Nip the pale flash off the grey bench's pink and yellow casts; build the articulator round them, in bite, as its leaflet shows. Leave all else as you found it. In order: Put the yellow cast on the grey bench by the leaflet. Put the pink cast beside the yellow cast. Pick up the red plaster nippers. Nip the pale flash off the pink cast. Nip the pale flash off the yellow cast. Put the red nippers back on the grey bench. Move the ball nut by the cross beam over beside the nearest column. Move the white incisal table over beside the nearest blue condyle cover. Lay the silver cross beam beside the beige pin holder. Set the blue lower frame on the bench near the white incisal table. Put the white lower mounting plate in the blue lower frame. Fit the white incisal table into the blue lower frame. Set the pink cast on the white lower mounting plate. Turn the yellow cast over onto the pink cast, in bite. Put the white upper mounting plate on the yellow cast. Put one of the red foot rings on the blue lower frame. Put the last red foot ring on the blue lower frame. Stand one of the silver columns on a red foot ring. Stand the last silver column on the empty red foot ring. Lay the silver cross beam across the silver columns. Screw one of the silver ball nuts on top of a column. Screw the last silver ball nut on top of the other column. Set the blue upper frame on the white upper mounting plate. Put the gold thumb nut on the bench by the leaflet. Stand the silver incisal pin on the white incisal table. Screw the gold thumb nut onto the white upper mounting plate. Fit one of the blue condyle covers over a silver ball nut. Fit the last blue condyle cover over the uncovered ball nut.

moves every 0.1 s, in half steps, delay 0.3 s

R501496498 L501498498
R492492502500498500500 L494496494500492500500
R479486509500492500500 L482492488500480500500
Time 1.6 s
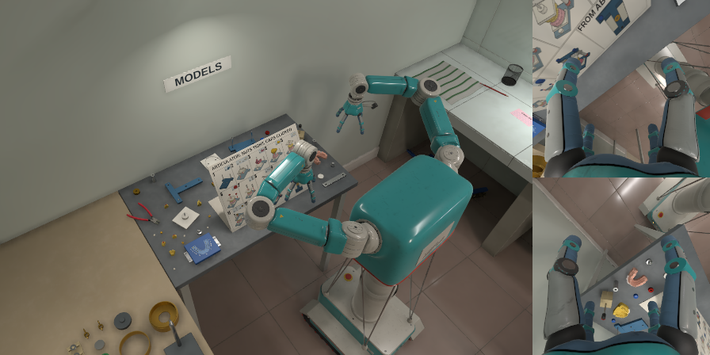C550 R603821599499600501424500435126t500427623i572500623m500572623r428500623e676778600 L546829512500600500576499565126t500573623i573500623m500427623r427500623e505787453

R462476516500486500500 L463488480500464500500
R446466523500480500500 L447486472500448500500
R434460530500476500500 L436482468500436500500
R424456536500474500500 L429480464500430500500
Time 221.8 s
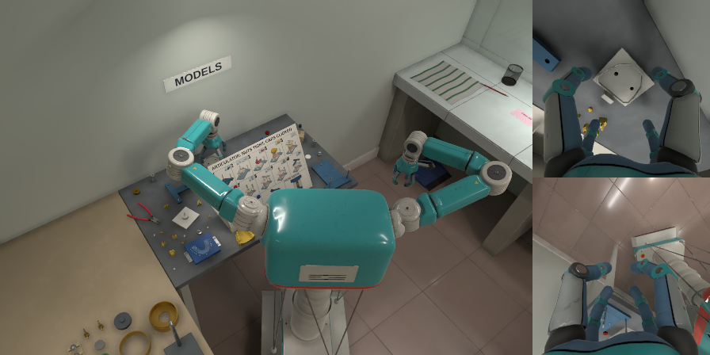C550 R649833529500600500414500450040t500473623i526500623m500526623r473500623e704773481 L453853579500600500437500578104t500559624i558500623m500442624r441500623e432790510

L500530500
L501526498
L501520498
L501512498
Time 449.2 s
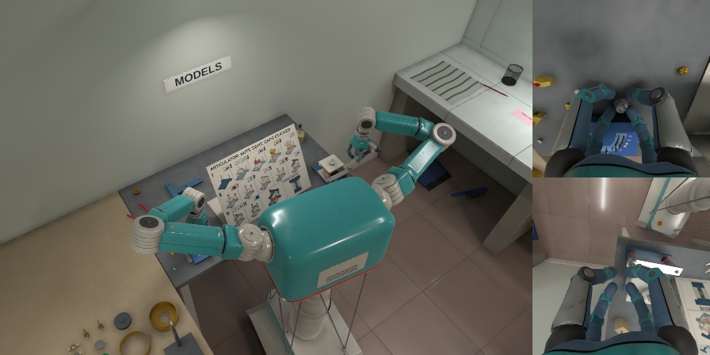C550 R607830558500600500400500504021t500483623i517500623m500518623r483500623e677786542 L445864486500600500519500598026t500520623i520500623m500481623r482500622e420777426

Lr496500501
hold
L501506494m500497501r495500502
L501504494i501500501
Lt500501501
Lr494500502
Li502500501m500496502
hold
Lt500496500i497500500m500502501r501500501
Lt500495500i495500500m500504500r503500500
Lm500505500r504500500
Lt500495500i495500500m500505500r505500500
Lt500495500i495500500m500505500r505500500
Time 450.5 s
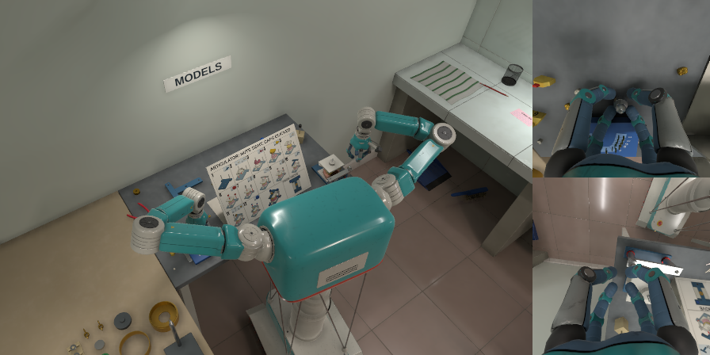C550 R607830558500600500400500504021t500483623i517500623m500518623r483500623e677786542 L445864486500600500519500598025t500520623i520500623m500481623r482500623e420777426

Lt500498500i499500500m500501500r501500500
Lt500497498i494500497m500506497r506500497
Lt500493496i489500494m500511494r511500494
Lt500492495i488500493m500513493r512500493
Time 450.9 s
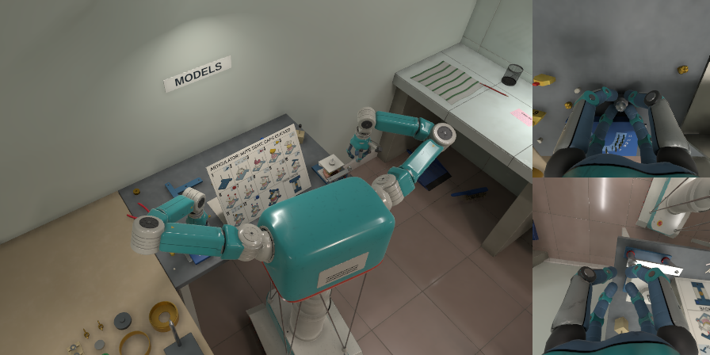C550 R607830558500600500400500504021t500483623i517500623m500518623r483500623e677786542 L445864485500600500519500598016t500514624i515500624m500484624r485500624e420777425

Li489500494m500511494r511500494
hold
Lt500493497r510500495
hold
L500500496
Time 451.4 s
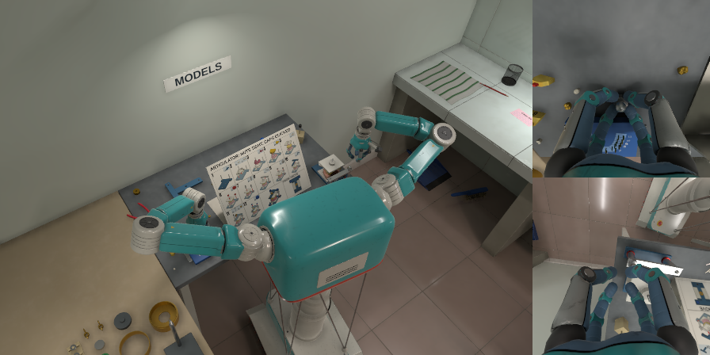C550 R607830558500600500400500504021t500483623i517500623m500518623r483500623e677786542 L445864486500600500519500598014t500514622i514500622m500486622r486500622e420777426

L500488496
L499472497
L503450499
L505432498
L509416496
L514406494500496500500
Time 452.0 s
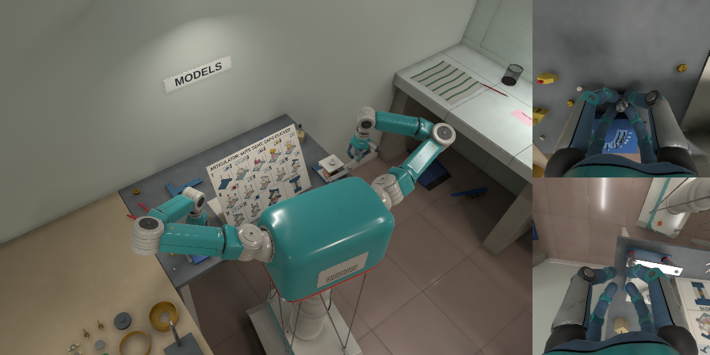C550 R607830558500600500400500504021t500483623i517500623m500518623r483500623e677786542 L445861485500600500519500598015t500514623i514500622m500486622r486500622e420777424

L528404495500480500500
L540408494500464500500e510476494
L554416497500458500500e510468510
L566426504500456500500
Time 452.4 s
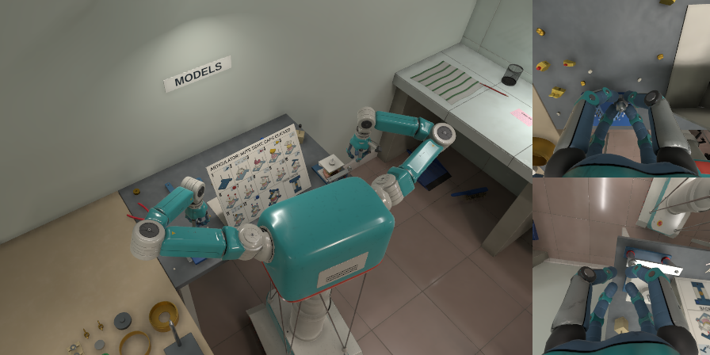C550 R607830558500600500400500504021t500483623i517500623m500518623r483500623e677786542 L447845485500600500518500598015t500514623i514500622m500486622r486500622e422773418

L577440509500454500500
L585456516500454500500
L590470523500456500500
L593480530501456498500e531446585
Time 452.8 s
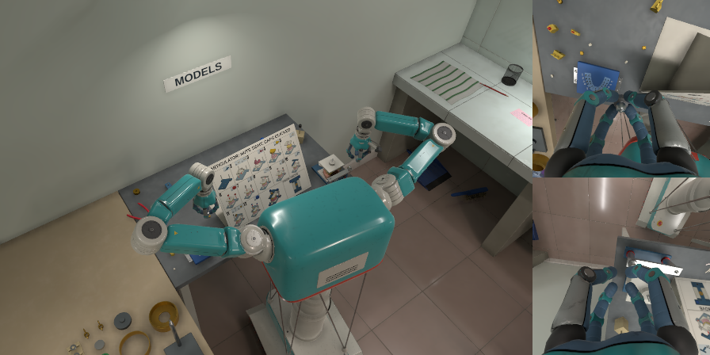C550 R607830558500600500400500504021t500483623i517500623m500518623r483500623e677786542 L458826484499600500489500599015t500514623i514500622m500486622r486500622e424767420

L592490536501454498500e540444590
L589498541500454500500e548450596
L586506546500454500500e556458598
L584510550501454498500
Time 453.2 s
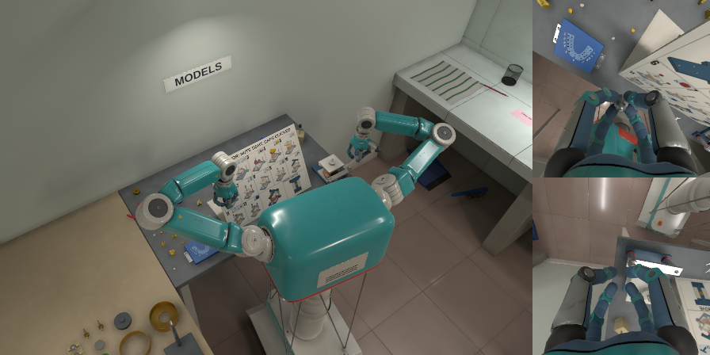C550 R607830558500600500400500504021t500483623i517500623m500518623r483500623e677786542 L477820489499600500457500590015t500514623i514500622m500486622r486500622e428757436

L581514553501454498500
L577516555500456500500
L566516551502462501500
L553514545503470499500
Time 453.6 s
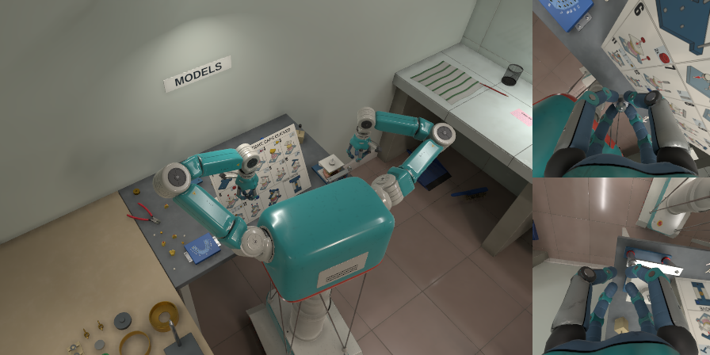C550 R607830558500600500400500504021t500483623i517500623m500518623r483500623e677786542 L496821499499600500429500570015t500514623i514500622m500486622r486500622e440747457

L538512534501482498500
L528508524
L517504514
L510502507
